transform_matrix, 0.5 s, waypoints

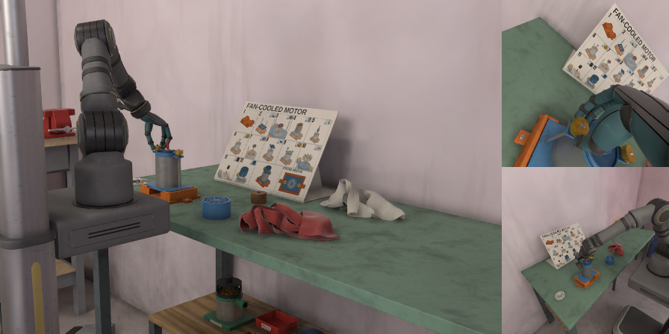R 433 334 151, 0 1 -100, 96 -27 0, 18, tips 4 24 103, 21 53 106, 5 56 106. Base. Camera -620 -1223 463, 67 72 -20, 73 -68 1
matrix: 0.275 0.962 0.004 0.433 0.962 -0.275 0.005 0.334 0.006 0.002 -1.000 0.151; gripper: 0.018; thumb: 0.004 0.024 0.103; index: 0.021 0.053 0.106; middle: 0.005 0.056 0.106
base: 0.000 0.000 0.000

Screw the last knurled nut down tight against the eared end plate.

matrix: 0.263 0.965 -0.005 0.432 0.965 -0.263 0.000 0.333 -0.001 -0.005 -1.000 0.167; gripper: 0.031; thumb: 0.010 0.017 0.104; index: 0.021 0.061 0.105; middle: 0.005 0.061 0.105
